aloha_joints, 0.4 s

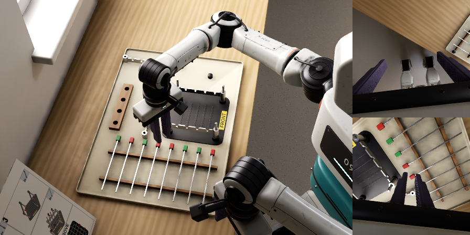R joints 72 73 -58 103 -92 105 106, 419 -411 77, -1 0 -100, 97 22 -1, 20. L joints 128 11 -100 76 -53 97 -116, 441 24 263, 0 0 -100, 0 -100 0, 128. Torso joints 259. Camera 704 362 1260, -24 -55 -80, -90 44 -4
[2.237, 0.194, -1.749, 1.321, -0.932, 1.699, -2.032, 1.00, 1.254, 1.268, -1.021, 1.792, -1.602, 1.837, 1.842, 0.15, 0.259]

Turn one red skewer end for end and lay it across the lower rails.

[2.237, 0.194, -1.748, 1.319, -0.930, 1.700, -2.032, 1.00, 1.330, 0.969, -1.045, 1.377, -1.773, 1.864, 2.364, 0.15, 0.259]
